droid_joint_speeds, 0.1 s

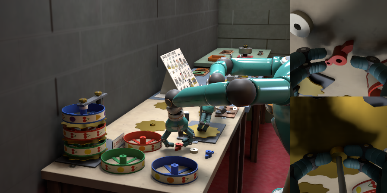R joints 116 26 -77 101 73 -81 -6, 451 129 26, 25 17 -95, -32 95 8, 16, tips 0 -18 130, 12 16 129, -12 14 132. L joints 97 94 -78 103 -65 64 51, 497 313 14, 2 -35 -94, 90 41 -14, 35, tips 0 27 130, 12 -25 130, -12 -26 130. Torso joints 366. Base. Camera 82 1750 597, 35 -90 -24, -93 -36 -1

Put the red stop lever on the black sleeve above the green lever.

[-0.01, 0.00, 0.00, 0.00, -0.01, 0.00, 0.00, 0.99, 0.000, -0.021, 0.007, 0.000, 0.018, 0.010, 0.000, 0.019, 0.012, 0.00, 0.00, 0.00, 0.00, 0.00, 0.00, 0.00, 0.74, 0.000, -0.025, 0.000, 0.000, 0.028, 0.003, 0.000, 0.033, -0.008, 0.000, 0.000, 0.000, 0.00]
